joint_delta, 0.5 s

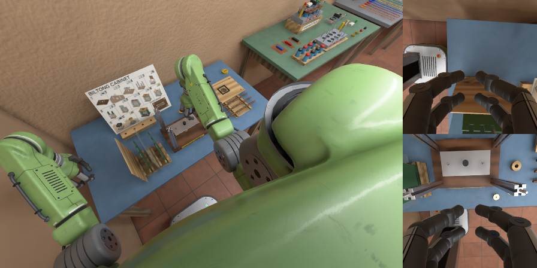R joints 7 -27 96 38 127 138 -150, 473 -247 1058, 0 -1 -100, 0 -100 1, 15, tips 18 -16 147, 18 15 146, -18 15 146, -18 -15 146. L joints 8 -29 89 51 122 145 -63, 458 255 1055, 0 0 -100, 100 6 0, 15, tips 18 15 147, 18 -16 147, -18 -15 146, -18 15 146. Torso joints 840. Base. Camera 85 -33 1668, 39 -27 -88, -56 -83 0

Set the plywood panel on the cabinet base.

R438534471497497504559499t500501500i500500500m500500500r500500500 L500501500500500500500501t500500500i500500500m500500500r500500500 B500500500
